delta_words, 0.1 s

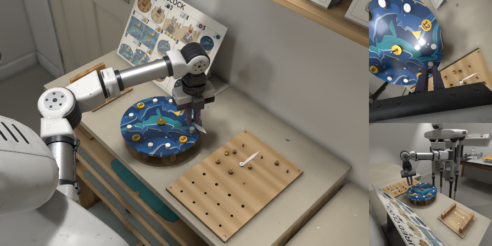R 38 917 911, 0 100 0, 93 0 36, 12. Base. Camera 1020, 1 72 70, 100 -2 0

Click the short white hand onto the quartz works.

R left 55 up 7 away 17 tipaway 0 close 12 B500500500
